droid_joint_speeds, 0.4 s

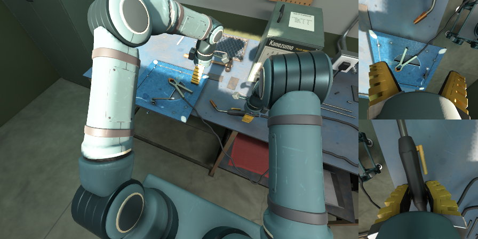R joints -34 65 -39 90 29 30 76, 624 -80 923, 15 1 -99, 99 4 15, 27. L joints 3 43 12 83 -39 63 -58, 627 183 1074, 0 11 -99, -100 -8 -1, 87. Torso joints 185. Camera 75 29 1570, 50 23 -83, 41 -91 0

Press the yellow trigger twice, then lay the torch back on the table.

[0.11, 0.24, 0.00, -0.28, -0.03, 0.34, 0.13, 0.80, 0.00, 0.00, 0.00, 0.00, 0.00, 0.00, 0.00, 0.00, 0.000]
